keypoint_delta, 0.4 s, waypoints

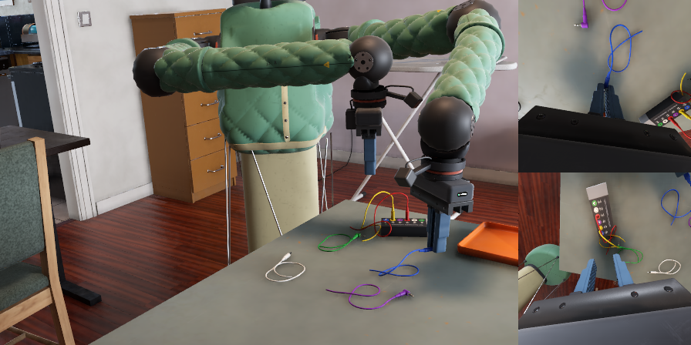R 197 342 1129, 0 100 0, -21 0 -98, 32. L 273 429 934, -6 100 -1, -31 -1 95, 6. Camera 479, -2 29 96, 100 7 0

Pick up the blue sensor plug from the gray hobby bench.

R503494496555494488555494488 L573461568416475506403477515
